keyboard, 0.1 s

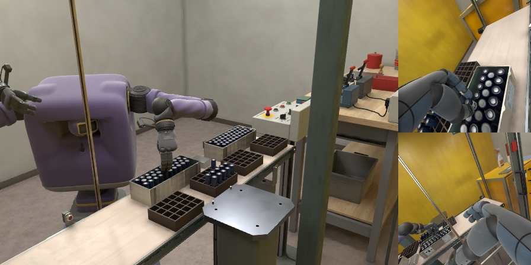R -559 338 1183, 89 42 19, 18 7 -98, 83, tips 17 -11 104, 26 92 107, 7 92 107. L -125 535 1107, -2 100 -2, -30 1 96, 10, tips 16 -25 105, 26 -50 107, 7 -50 107. Camera 1529, -1 35 94, 100 2 0

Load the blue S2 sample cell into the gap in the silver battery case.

L> f2 x10
